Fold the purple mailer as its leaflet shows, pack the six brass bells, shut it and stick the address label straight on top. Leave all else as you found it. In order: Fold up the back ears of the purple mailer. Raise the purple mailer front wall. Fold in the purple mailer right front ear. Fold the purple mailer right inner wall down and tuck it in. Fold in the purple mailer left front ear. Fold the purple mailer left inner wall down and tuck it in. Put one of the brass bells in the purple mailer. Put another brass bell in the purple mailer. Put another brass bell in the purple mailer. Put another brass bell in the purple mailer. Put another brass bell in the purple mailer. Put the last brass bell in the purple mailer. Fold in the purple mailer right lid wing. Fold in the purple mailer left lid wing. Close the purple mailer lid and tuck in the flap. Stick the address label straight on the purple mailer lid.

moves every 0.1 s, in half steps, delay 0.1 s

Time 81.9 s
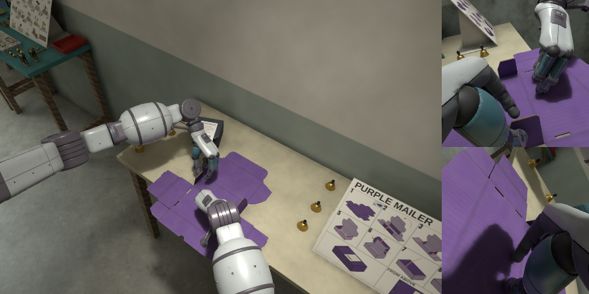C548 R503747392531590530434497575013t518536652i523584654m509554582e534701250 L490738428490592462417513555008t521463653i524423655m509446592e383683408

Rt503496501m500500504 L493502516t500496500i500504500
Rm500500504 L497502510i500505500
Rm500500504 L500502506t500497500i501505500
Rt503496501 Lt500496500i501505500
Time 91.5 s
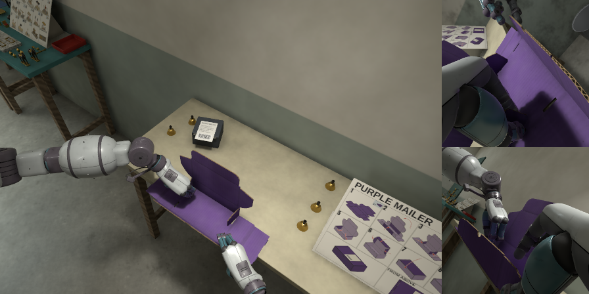C548 R510739353470567568472426561027t521525653i522591655m509554593e521702193 L475746410531592525422510562000t521452652i525434655m509444579e331693397

R525494551500466502500
R515492549500464500500e543496596
R505492548500462500500
R494490546498462500500t499501500
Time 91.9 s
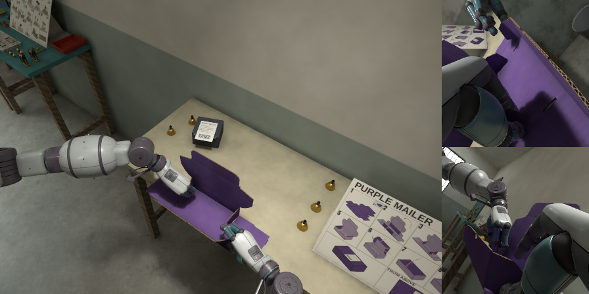C548 R513738362454565560460424552027t522525653i522591655m509554593e526705209 L476746410531592525422509562000t521452652i525434655m509444579e331693397

R480492547496464500500
R468494546492468500500
R454498538486474501500e520490571
R445504529484482499500e517488551
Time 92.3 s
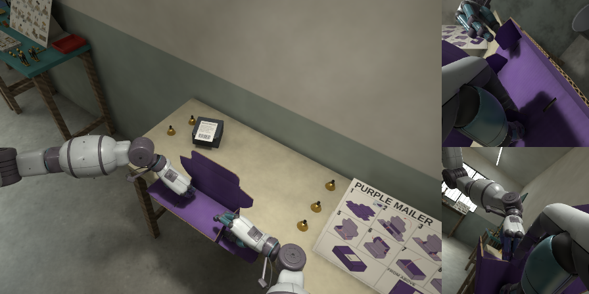C548 R507736370441567546449425543027t522524653i522591655m509554593e530705229 L476746410531592525422509562000t521452652i525434655m509444579e331693397

R443512515484486499500
R446516503486490499500t500502499
R466514498492494500500
R490508501
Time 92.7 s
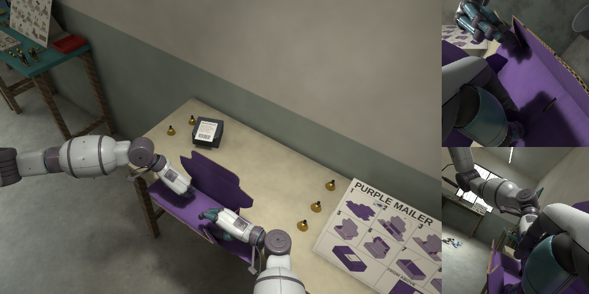C548 R495738371438571533444431546026t521526653i522591655m509554593e532703237 L476746410531592525422510562000t521452652i525434655m509444579e331693397

hold
hold
Rt501500501
hold
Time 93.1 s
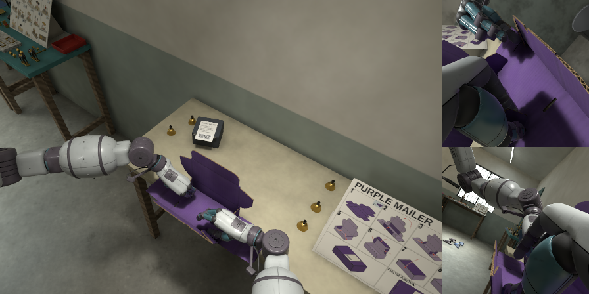C548 R495738371438571532444431545025t521526653i522591655m509554593e532704237 L476746410531592525422510562000t521452652i525434655m509444579e331693397

R504504506
R504506506t501499500
R504506506t501499500
hold
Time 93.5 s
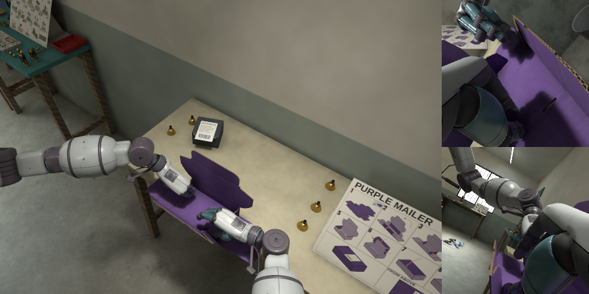C548 R495738372438571532444430545025t521526653i522591655m509554593e532704237 L476746410531592525422510562000t521452652i525434655m509444579e331693397

hold
Rt501499500
Rt501498500e490512501
Re472528501
Re458540504
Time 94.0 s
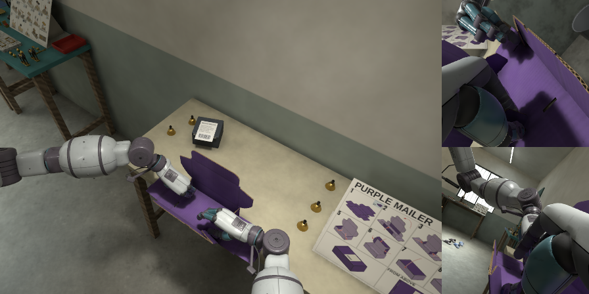C548 R495738372438571532444430545026t522525653i522591655m509554593e531705237 L476746410531592525422510562000t521452652i525434655m509444579e331693397

Re452544507
Re450544509
Re452538511
Rt500500501
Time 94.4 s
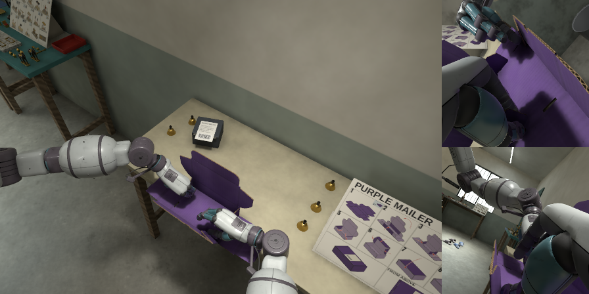C548 R495738372438571533444430545027t522525653i522591655m509554593e522713238 L476746410531592525422510562000t521452652i525434655m509444579e331693397

hold
R504504504
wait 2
Rt500500499
R504486506500502500500t500497499i500503500
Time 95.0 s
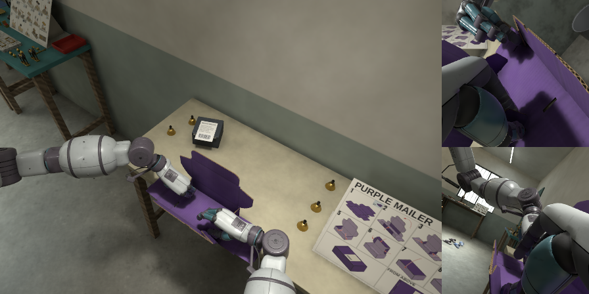C548 R495738372438571532444431546027t522525654i522591655m509554593e519716239 L476746410531592525422510562000t521452652i525434655m509444579e331692397

R504452508502506500500t499493499i499506500
R508424508504510500500t499489500i499509500
R514418499506514500500t500486500i499510500
R533438480508518500500t501491500i500509500
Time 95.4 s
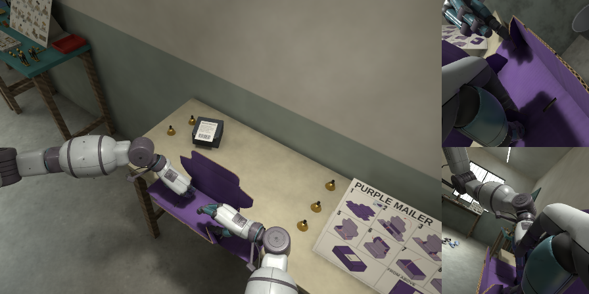C548 R496729372439571536446430547036t521519653i521596655m509554593e520714237 L476746410531592525422510562000t521452652i525434655m509444579e331692397

R557476451508520502500
R576506430508524504500
R582518422508524504500i500501500
R582520422508524502500e479494401
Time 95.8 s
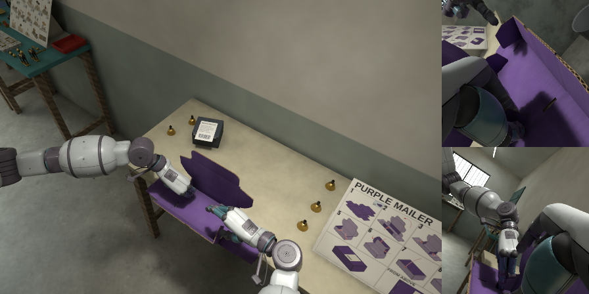C548 R506721364446569548452428550049t522510653i521605655m509554593e520713222 L475746410531592525422510562000t521452652i525434655m509444579e331692397

R580522426508524502500e477492407
R578530428506524502500t500501500e470496417
R576544432506522502500e462502434
R571562440506520502500e459510452
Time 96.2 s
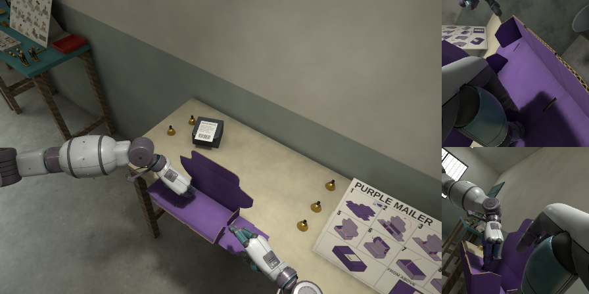C548 R522724348455565561462424553049t521510653i521605655m509554593e515712203 L476746410531592525422510562000t521452652i525434655m509444579e331693397

R564582453504518502500e456518472
R556596463502516502500e459524488
R552602467502516502500e462524500
R543604474500514502500e466524510
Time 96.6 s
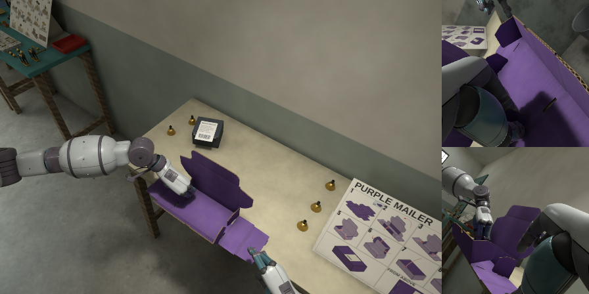C548 R536738337463562569470422555049t521510653i521605655m509554593e506715196 L476746410531592525422510562000t521452652i525434655m509444579e331693397

R531600486500510502500e475524521
R516592503
R497580518
R482548529
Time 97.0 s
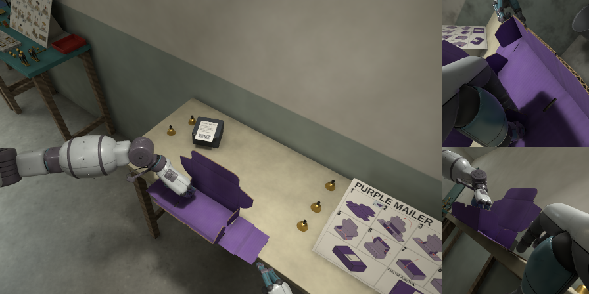C548 R542758333467560572475420555049t521510653i521605655m509554593e500720200 L476746410531592525422510562000t521452652i525434655m509444579e331693397

R472504532
R472464530494502498500
R475440521486506497500e518472455
R473436523474508495500i501507500
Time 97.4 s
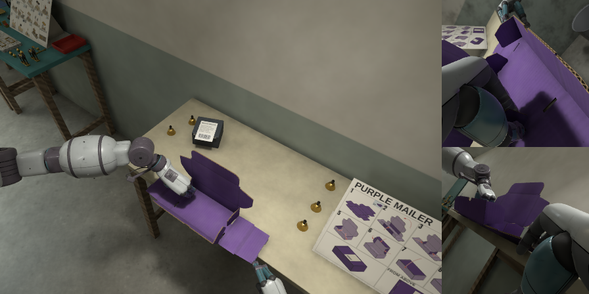C548 R538760337468561572476421556046t521510653i521600655m509554593e498722202 L476746410531592525422509562000t521452652i525434655m509444579e331693397

R479440521466510494500i501505500
R485444515464514494500i501504500
R483450513466520498500
R477458513472524501500
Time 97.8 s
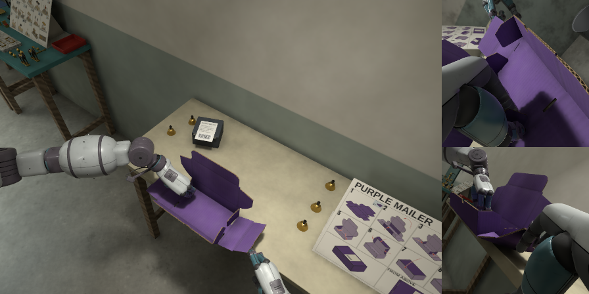C548 R533746341476579557479439576049t521510653i522607655m509554593e514706189 L476746410531592525422510562000t521452652i525434655m509444579e331692397

R475466511476522503500
R474470509480522503500i499500500e555434481
R475472511482522505500e524472491
R471474514484524509500e490510499
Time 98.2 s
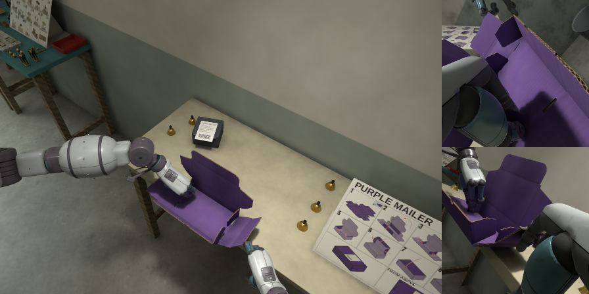C548 R528739342483587546494453588049t521510653i521607655m509554593e524693184 L476746410531592525422510562000t521452652i525434655m509444579e331693397

R473476515489528513500e466538504
R473482515495532516500i500500499
R471492514501532520500
R473492515505534522500i501500500
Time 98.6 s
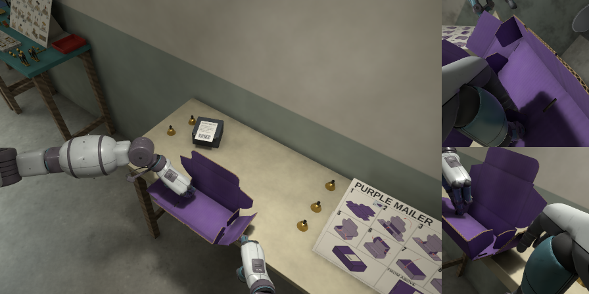C548 R523735344484589543513459590049t521511653i521606655m509554593e517700185 L476746410531592525422510562000t521452652i525434655m509444579e331693397

R473494517505534522500e395580516
R471494518507534520500
R471496520511532517500
R471504518517530515500
